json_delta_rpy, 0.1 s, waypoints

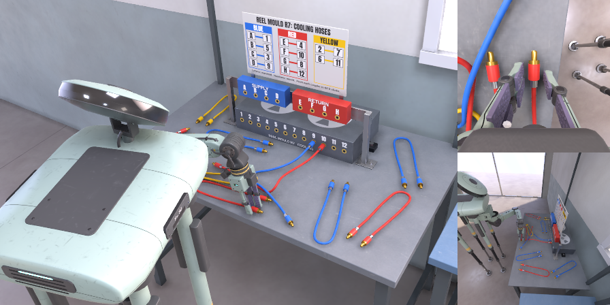R 507 -161 22, -5 -20 -98, -97 24 0, 30. Base. Camera -675 -620 1210, 73 32 -60, 32 -94 -11

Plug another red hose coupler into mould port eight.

{"arm": {"position": {"x": 0.2, "y": 0.1, "z": 0.9}, "rotation": {"roll": -0.4, "pitch": 0.0, "yaw": 0.1}}}
